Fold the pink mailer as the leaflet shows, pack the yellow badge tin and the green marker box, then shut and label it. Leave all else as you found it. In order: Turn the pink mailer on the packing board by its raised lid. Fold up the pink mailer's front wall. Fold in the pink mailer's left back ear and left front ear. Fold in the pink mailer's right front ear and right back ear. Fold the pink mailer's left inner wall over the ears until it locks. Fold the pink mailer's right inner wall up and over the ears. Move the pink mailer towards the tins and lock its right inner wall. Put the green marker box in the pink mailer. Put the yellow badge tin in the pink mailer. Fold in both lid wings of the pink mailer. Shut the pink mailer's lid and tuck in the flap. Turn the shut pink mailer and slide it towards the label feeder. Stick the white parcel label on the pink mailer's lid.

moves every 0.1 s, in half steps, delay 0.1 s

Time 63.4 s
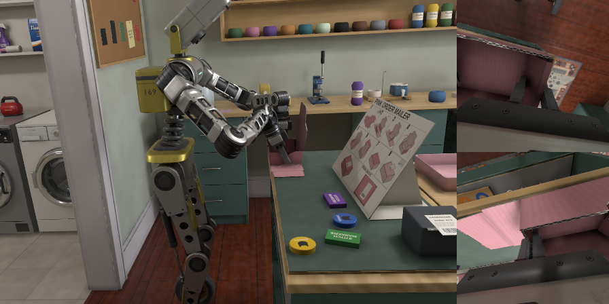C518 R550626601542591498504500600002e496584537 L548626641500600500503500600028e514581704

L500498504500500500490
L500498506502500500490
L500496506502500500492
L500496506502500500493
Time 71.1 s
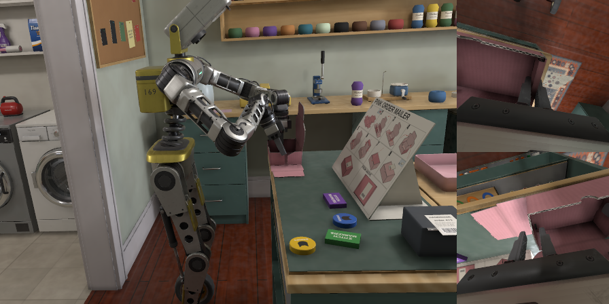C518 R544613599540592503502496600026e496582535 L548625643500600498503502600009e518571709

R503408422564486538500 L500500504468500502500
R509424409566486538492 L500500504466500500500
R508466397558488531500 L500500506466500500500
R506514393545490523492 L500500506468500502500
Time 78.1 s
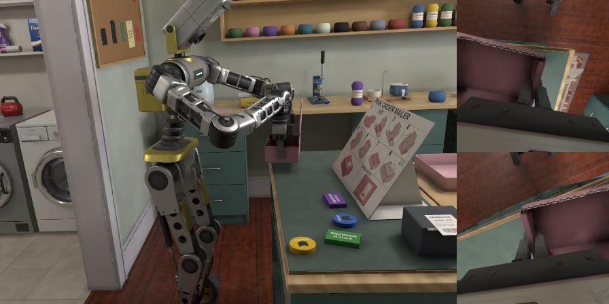C518 R539615581500600500523500597009e489574531 L549614622500600500522500597009e534567692

L500502500 B500500436
B500500432
B500500428
L500500500500500500500 B500500425
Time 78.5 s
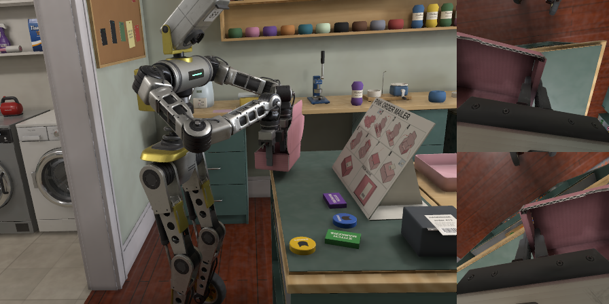C518 R527615562500600500541500591009e468575523 L545615601500600500541500591009e545567673

B500500422
B500500420
B500500419
B500500418
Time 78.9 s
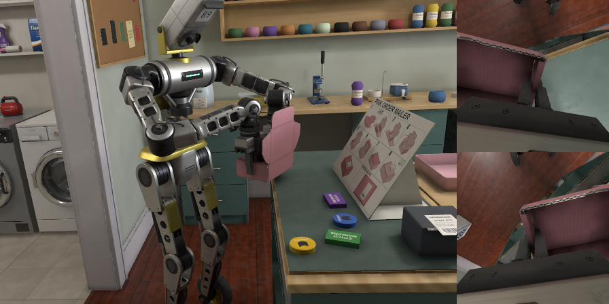C518 R509615543500600500562500579009e442575520 L535615577500600500562500579009e552567647

B500500417
R499498499 B500500417
B500500417
L500500500 B500500419
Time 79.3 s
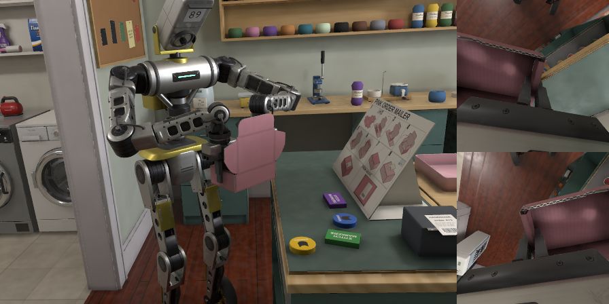C518 R484615529500600500580500560009e414575523 L518615555500600500580500560009e552567618

R500500500 B500500421
B500500423
B500500425
B500500428
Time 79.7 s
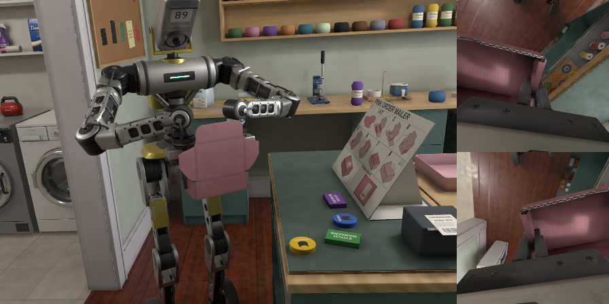C518 R458615521500600500592500539009e388575532 L497615538500600500592500539009e546567591

B500500432
B500500436
B500500441
R502498500 B500500446
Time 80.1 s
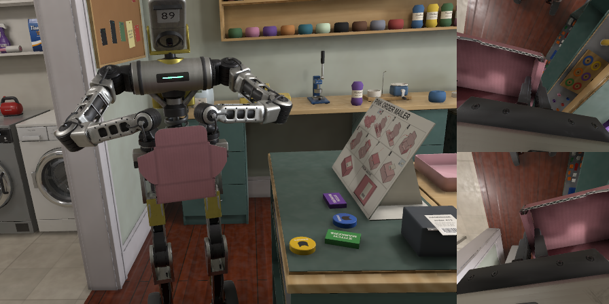C518 R435615520500600500598500519009e369575546 L477615528500600500598500519009e535567569

L502500500 B500500451
B500500457
B500500463
B500500469
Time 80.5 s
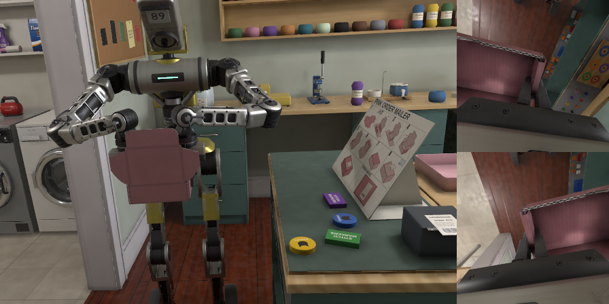C518 R418615522500600500600500503009e357574558 L461615523500600500600500503009e525567555

B500500475
B500500481
R502500500 L502500500 B500500488
B500500495
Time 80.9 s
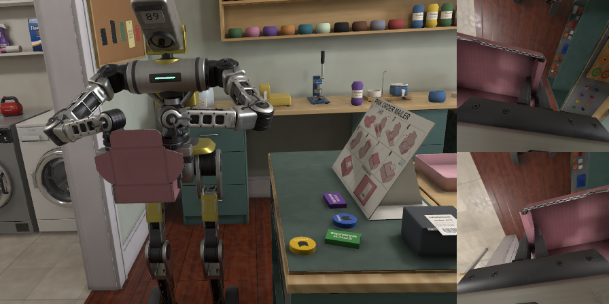C518 R409615524500600500600500495009e351574565 L452614522500600500600500495009e519567549

B503500499
B510500500
B519500500
B528500500
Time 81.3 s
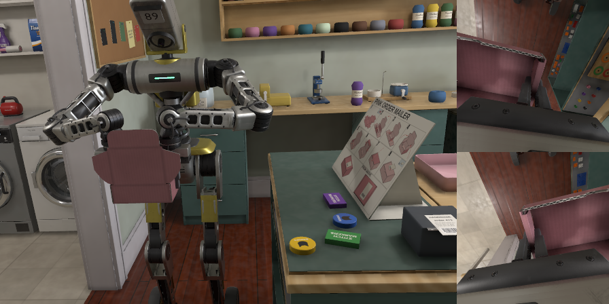C518 R408615523500600500600500494009e351575564 L451614520500600500600500494009e518567546

B535500500
B542500500
B549500499
B555500499
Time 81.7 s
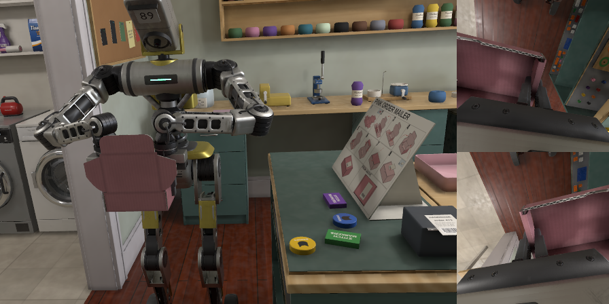C518 R407615508500600500600500494009e350575549 L450614506500600500600500494009e517567532

B559500500
B563500500
B566500500
B568500500
